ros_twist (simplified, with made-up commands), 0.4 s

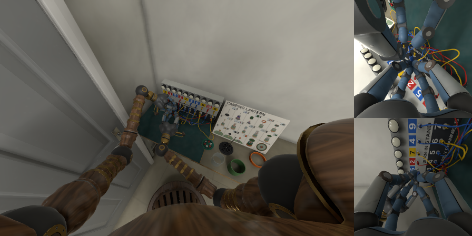R 641 -80 192, 92 -40 -3, 26 66 -71, 36, tips 0 -28 179, 28 0 178, 0 28 179, -28 0 179. L 717 -103 182, -7 -74 -67, -39 63 -67, 0, tips 0 10 180, 11 -3 181, -1 -8 180, -9 1 180. Base. Head -10 54. Camera 108 -13 905, 57 -11 -81, -18 -98 0

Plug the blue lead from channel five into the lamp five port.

right_twist: {linear: {x: 0.053, y: -0.046, z: -0.031}, angular: {x: 0.05, y: 0.04, z: 0.35}}
right_gripper: {position: 0.030}
right_thumb: {thumb_x: 0.000, thumb_y: 0.006, thumb_z: 0.000}
right_index: {index_x: -0.003, index_y: 0.000, index_z: 0.000}
right_middle: {middle_x: 0.000, middle_y: -0.005, middle_z: 0.000}
right_ring: {ring_x: 0.005, ring_y: 0.000, ring_z: 0.000}
left_twist: {linear: {x: -0.001, y: -0.001, z: 0.000}, angular: {x: 0.00, y: 0.00, z: 0.00}}
left_gripper: {position: 0.000}
left_thumb: {thumb_x: 0.000, thumb_y: 0.000, thumb_z: 0.000}
left_index: {index_x: 0.000, index_y: 0.000, index_z: 0.000}
left_middle: {middle_x: 0.000, middle_y: 0.000, middle_z: 0.000}
left_ring: {ring_x: 0.000, ring_y: 0.000, ring_z: 0.000}
cmd_vel: {linear: {x: 0.000, y: 0.000}, angular: {z: 0.000}}
head: {pan: 0.00, tilt: 0.00}
